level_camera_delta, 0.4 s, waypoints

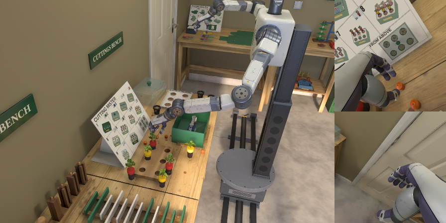R 275 590 2055, 0 100 0, -97 0 26, 65, tips 14 7 125, 21 87 125, 4 87 125, -12 88 122, -27 88 109. L -34 921 1219, -5 100 2, 96 5 -26, 26, tips 15 -26 124, 24 -67 125, 6 -67 126, -9 -40 66, -21 -39 59. Base. Camera 1771, 1 54 84, 100 -2 0

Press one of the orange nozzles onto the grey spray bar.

R500500500t500500500i500500500m500500500r500500500l500502500 L500517500500500500501t500500500i501499501m500500500r500500500l500500499
